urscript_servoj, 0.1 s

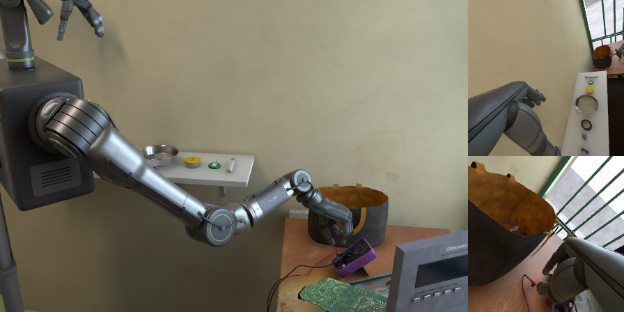R joints 39 13 61 -20 -68 44, 819 -390 67, 6 -16 -99, 80 -58 14, 7, tips 18 38 148, 18 73 149, 8 52 89, -12 48 79, -25 46 71. L joints 48 129 133 123 -74 48, 338 368 661, 0 0 -100, -100 0 0, 114, tips 18 13 147, 25 -124 148, 5 -124 149, -15 -125 145, -33 -123 122. Torso joints 793. Camera -229 -1247 889, 55 74 -38, 80 -60 0
servoj([0.6764, 0.2234, 1.0709, -0.3510, -1.1924, 0.7598]) # right
rq_move(240) # right
set_thumb([0.018, 0.038, 0.148]) # right
set_index([0.018, 0.073, 0.149]) # right
set_middle([0.008, 0.052, 0.089]) # right
set_ring([-0.012, 0.048, 0.079]) # right
set_little([-0.025, 0.046, 0.071]) # right
servoj([0.8327, 2.2536, 2.3300, 2.1526, -1.2852, 0.8442]) # left
rq_move(0) # left
set_thumb([0.018, 0.013, 0.147]) # left
set_index([0.025, -0.124, 0.148]) # left
set_middle([0.005, -0.124, 0.149]) # left
set_ring([-0.015, -0.125, 0.145]) # left
set_little([-0.033, -0.123, 0.122]) # left
set_torso([0.793])

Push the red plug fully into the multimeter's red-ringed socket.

servoj([0.6782, 0.2151, 1.0431, -0.3799, -1.1736, 0.7800]) # right
set_index([0.018, 0.074, 0.149]) # right
set_ring([-0.012, 0.048, 0.078]) # right
servoj([0.8333, 2.2519, 2.3314, 2.1513, -1.2858, 0.8462]) # left
